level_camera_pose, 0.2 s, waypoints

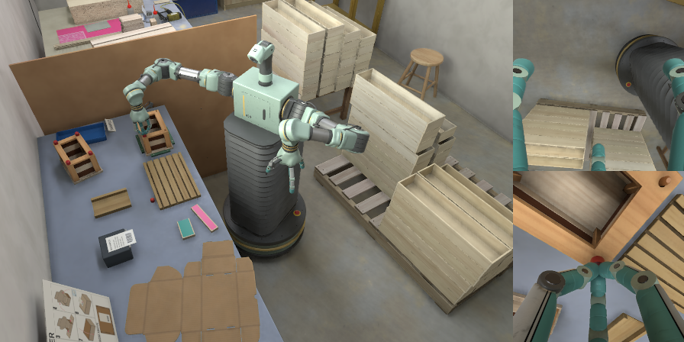R -587 1289 1545, -1 100 0, 50 0 -87, 1, tips 0 -8 147, 7 4 147, -9 5 147. L 126 1125 1075, 0 100 0, -93 0 36, 142, tips 0 82 147, 71 -41 147, -71 -41 147. Base. Camera 1444, 0 72 70, 100 0 0
R353822636499600500550500413001t500500500i500500500m500500500 L531781519500600500407500536142t500500500i500500500m500500500 B500500500

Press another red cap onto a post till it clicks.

R353823637500600500550500413027t500487500i511506500m490506500 B500500501
